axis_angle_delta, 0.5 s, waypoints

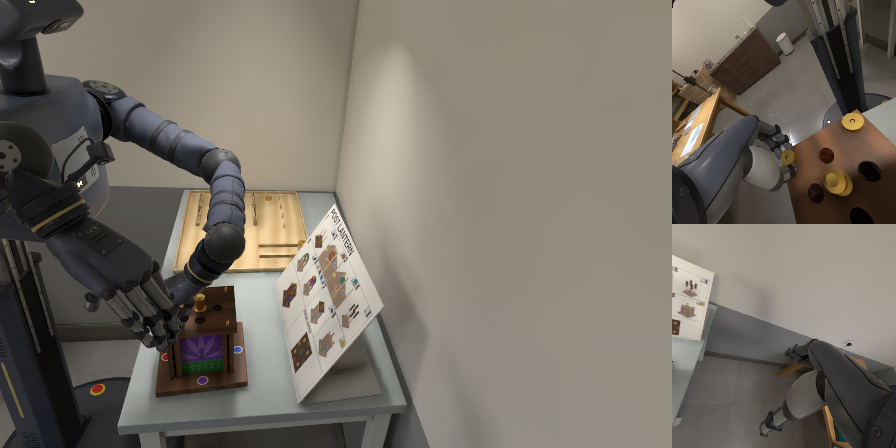R 400 -421 417, 0 0 -100, 97 -26 0, 96, tips 15 -12 123, 21 106 124, 4 106 125, -13 107 122, -28 104 102. L 350 -179 169, -1 0 -100, 95 31 -1, 16, tips 19 -31 124, 24 -64 125, 4 -59 124, -10 -42 56, -22 -42 51. Base. Camera 614 -836 817, 5 87 -50, 99 1 11

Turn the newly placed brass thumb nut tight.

right position: 0.0 0.0 0.0; thumb: 0.0 0.0 0.0
left position: -0.1 0.0 0.0; rotation: 0.63 -0.65 -0.42 0.1; gripper: 3.2; thumb: -0.3 0.7 0.0; index: 0.0 -0.7 0.0; middle: 0.1 -1.2 0.1; ring: 0.0 0.2 0.6; little: 0.0 0.0 0.3
base: 0.0 0.0 0.0
